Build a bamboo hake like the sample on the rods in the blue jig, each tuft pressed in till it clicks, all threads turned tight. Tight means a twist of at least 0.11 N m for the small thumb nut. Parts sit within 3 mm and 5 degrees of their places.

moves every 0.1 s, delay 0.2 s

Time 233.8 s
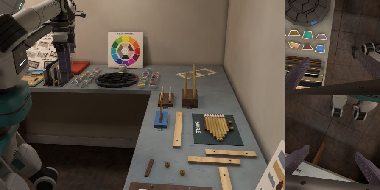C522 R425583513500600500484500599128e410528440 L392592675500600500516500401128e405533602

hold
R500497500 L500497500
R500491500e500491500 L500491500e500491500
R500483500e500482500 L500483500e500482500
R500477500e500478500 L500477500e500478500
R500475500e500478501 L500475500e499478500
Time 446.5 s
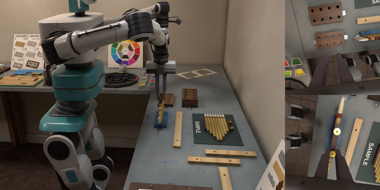C522 R518625551500600500598500482016e498532483 L524597617500600500488500401024e483548678

R501500500500554500500
R501500500500555500500
R500500500500555500500e497488507
R500500500500554499500
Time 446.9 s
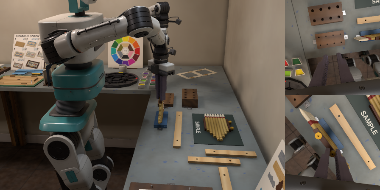C522 R519625551500600500553500415016e497529485 L524597617500600500488500401024e483548678

R500500500500554499500
R500500500500554500500
R500500500500554500500
R500500500500554500500
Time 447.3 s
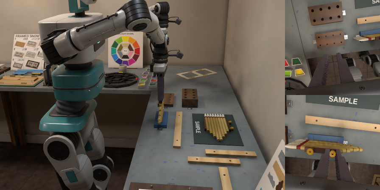C522 R518625551500600500472500404016e496524488 L524597617500600500488500401024e483548678

R500500500500554500500
R500500500500554500500e495485513
R500500500500554500500
R500500500500551500500
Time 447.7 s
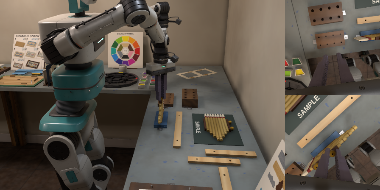C522 R518625551500600500410500456016e494519491 L524597617500600500488500401024e483548678

R500500500500531500500
R500500500500510500500
hold
hold
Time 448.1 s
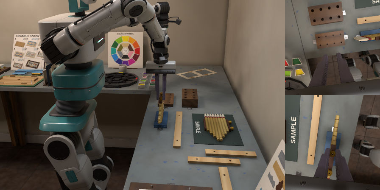C522 R518625551500600500401500513016e492514496 L524597617500600500488500401024e483548678

R500500500500499500511
R500500500500494500500
R500500500500476500500
R500500500500458500500
R500500500500451500500
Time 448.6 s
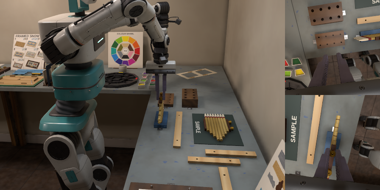C522 R518625551500600500400500504016e492514496 L524597617500600500488500401024e483548678

R501500500500449500500
R500500500500449500500
R500500500500449500500
R500500500500449500500
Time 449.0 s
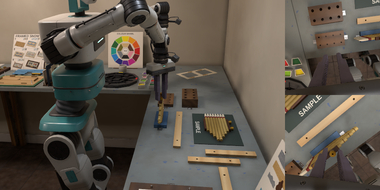C522 R519625551500600500424500435027e494519491 L524597617500600500488500401024e483548678

R500500500500450500500
R500501500500450500500
R500500500500449500500
R500500500500449500500e501506495
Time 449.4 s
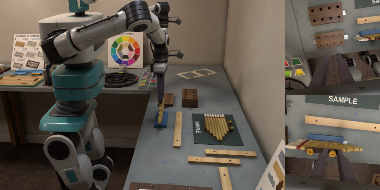C522 R518625551500600500492500400027e496524488 L524597617500600500488500401024e483548678

R500500500500449500500
R500500501500449500500
R500500500500449500500
R500500500500449500500
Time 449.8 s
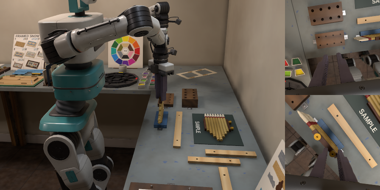C522 R518625551500600500565500424027e497528485 L524597617500600500488500401024e483548678

R500501500500450500500
R500500500500450500500e501506498
R500500499500449500500
R500500500500449500500
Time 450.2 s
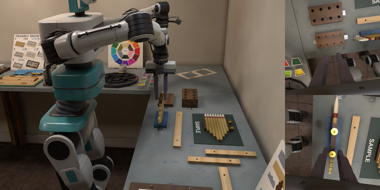C522 R518625551500600500600500491027e498533483 L524597617500600500488500401024e483548678

R500500500500449500500
R500500500499449500500
R500500500499449500500e501503501
R500501500500449500500
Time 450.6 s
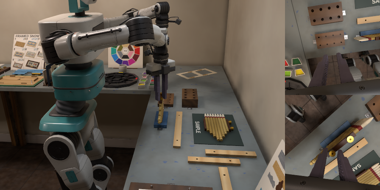C522 R519624551500600500577500564027e498536482 L524597617500600500488500401024e483548678

R500500500500449500500
R500500500500450500500
R500500501500450500500
R500500500499449500500
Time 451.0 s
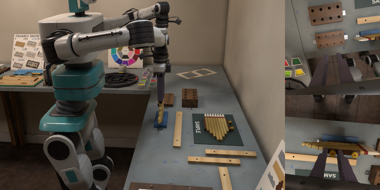C522 R519625551500600500509500600027e499538481 L524597617500600500488500401024e483548678

R500500500499449500500e500501500
R500500500500449500500
R500500500500453500500
R500500500500471500500
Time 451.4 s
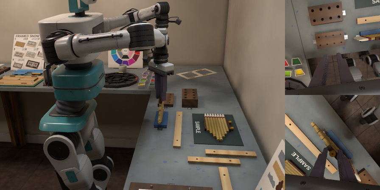C522 R518625551500600500437500577027e499540481 L524597617500600500488500401024e483548678

R500500500500490500500
hold
hold
R500500500500502500473
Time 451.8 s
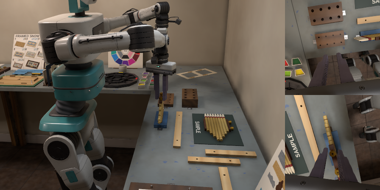C522 R519625551500600500413500550027e499541480 L524597617500600500488500401024e483548678

R500500500500503500500
R500500500500504500500
R500500500500507500500
R500500500500525500500
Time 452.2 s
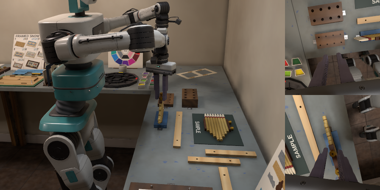C522 R519625551500600500415500553027e499541480 L524597617500600500488500401024e483548678

R500500500500544500500e500494503
R500500500500552500500
R500500500500554500500
R500500500500555500500
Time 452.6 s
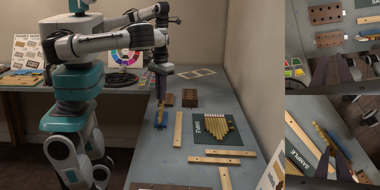C522 R518625551500600500448500585016e499540481 L524597617500600500488500401024e483548678

R500500500500554500500
R500500500500554500500e499492502
R500500500501554500500
R500500500500554500500
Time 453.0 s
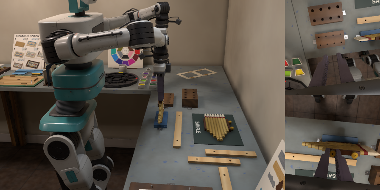C522 R518625551500600500528500596016e499538481 L524597617500600500488500401024e483548678

R500500500500555500500
R500500500500555499500
R500500500500554499500e499491504
R501500500500554500500
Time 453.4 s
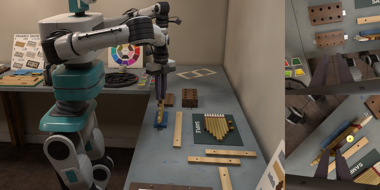C522 R518625551500600500590500543016e499536482 L524597617500600500488500401024e483548678

R501500500501554500500
R500500500501554499500e498490504
R500500500500554499500
R500500500500554500500
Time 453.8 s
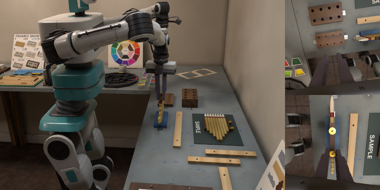C522 R518625551500600500593500463016e498533483 L524597617500600500488500401024e483548678

R500500500500554500500
R500500500500554500500
R500500500500555500500e497488507
R500500500500555500500
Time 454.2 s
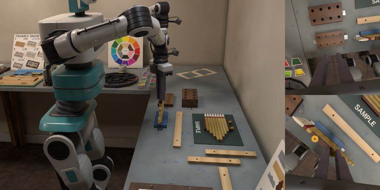C522 R518625551500600500535500406016e497528485 L524597617500600500488500401024e483548678

R500500500500554500500
R500500500500554500500
R500500500500554500500
R500500500500554500500
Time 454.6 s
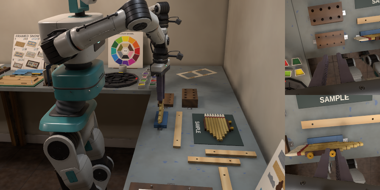C522 R518625551500600500454500411016e496523488 L524597617500600500488500401024e483548678

R500500500500554500500e495485512
R500500500500554500500
R500500500500550500500
R500500500500531500500
